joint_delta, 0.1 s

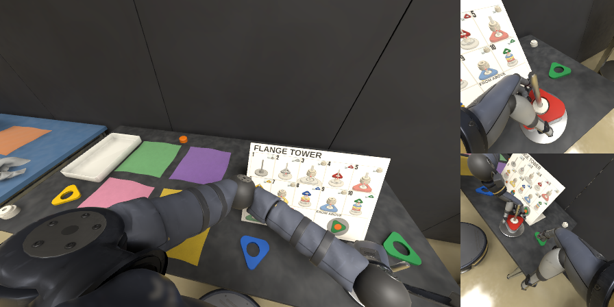R joints 50 110 -55 102 137 -68 -54, 350 -475 223, -12 12 -99, 71 70 -1, 96, tips 16 -12 123, 24 106 124, 7 106 125, -10 41 66, -22 39 59. L joints 62 -11 -92 96 18 -87 121, 401 -251 74, 6 -47 -88, -99 -11 -1, 71, tips 15 13 123, 15 -104 124, 7 -44 74, -10 -40 66, -21 -39 60. Torso joints 687. Base. Head 30 42. Camera 123 41 586, 64 37 -67, 50 -87 0

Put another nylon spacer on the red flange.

R500500501501500500501500t500500500i500500500m500500499r500500500l500500500 L512529522558514467492499t501501500i500497499m500500500r500500499l500500500 B500500500
